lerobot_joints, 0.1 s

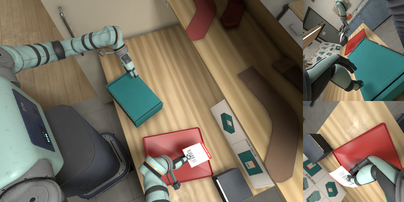R joints 76 81 -106 128 38 -65 -58, 460 -333 154, 97 -13 -20, -20 1 -98, 0, tips 13 33 104, 19 41 105, 3 43 105. L joints 35 34 -21 98 102 -100 -13, 462 138 143, 6 -3 -100, -15 99 -4, 32, tips 13 -17 104, 18 -61 105, 4 -62 105. Torso joints 349. Base. Camera 281 -315 912, 23 33 -92, 85 -53 2
{"right_j1.pos": 75.6, "right_j2.pos": 81.0, "right_j3.pos": -106.2, "right_j4.pos": 127.5, "right_j5.pos": 38.0, "right_j6.pos": -64.8, "right_j7.pos": -58.4, "right_grip.pos": 0, "right_thumb_x.pos": 12.9, "right_thumb_y.pos": 33.4, "right_thumb_z.pos": 104.4, "right_index_x.pos": 19.0, "right_index_y.pos": 41.2, "right_index_z.pos": 105.1, "right_middle_x.pos": 3.0, "right_middle_y.pos": 43.4, "right_middle_z.pos": 104.8, "left_j1.pos": 34.5, "left_j2.pos": 33.8, "left_j3.pos": -20.7, "left_j4.pos": 98.3, "left_j5.pos": 102.3, "left_j6.pos": -99.6, "left_j7.pos": -13.2, "left_grip.pos": 39, "left_thumb_x.pos": 12.9, "left_thumb_y.pos": -17.1, "left_thumb_z.pos": 104.0, "left_index_x.pos": 17.6, "left_index_y.pos": -61.2, "left_index_z.pos": 105.1, "left_middle_x.pos": 3.5, "left_middle_y.pos": -61.6, "left_middle_z.pos": 105.0, "t1.pos": 348.7, "forward.pos": 0.0, "left.pos": 0.0, "turn_left.pos": 0.0}

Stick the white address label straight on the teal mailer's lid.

{"right_j1.pos": 79.1, "right_j2.pos": 75.0, "right_j3.pos": -106.1, "right_j4.pos": 131.0, "right_j5.pos": 44.7, "right_j6.pos": -73.8, "right_j7.pos": -53.9, "right_grip.pos": 0, "right_thumb_x.pos": 13.9, "right_thumb_y.pos": 44.1, "right_thumb_z.pos": 100.0, "right_index_x.pos": 17.1, "right_index_y.pos": 33.3, "right_index_z.pos": 101.7, "right_middle_x.pos": 3.2, "right_middle_y.pos": 41.0, "right_middle_z.pos": 103.7, "left_j1.pos": 34.6, "left_j2.pos": 33.9, "left_j3.pos": -20.6, "left_j4.pos": 98.4, "left_j5.pos": 102.4, "left_j6.pos": -99.6, "left_j7.pos": -13.0, "left_grip.pos": 39, "left_thumb_x.pos": 12.6, "left_thumb_y.pos": -17.5, "left_thumb_z.pos": 104.8, "left_index_x.pos": 17.6, "left_index_y.pos": -60.6, "left_index_z.pos": 105.3, "left_middle_x.pos": 3.5, "left_middle_y.pos": -61.6, "left_middle_z.pos": 105.2, "t1.pos": 347.7, "forward.pos": 0.0, "left.pos": -0.2, "turn_left.pos": 0.0}
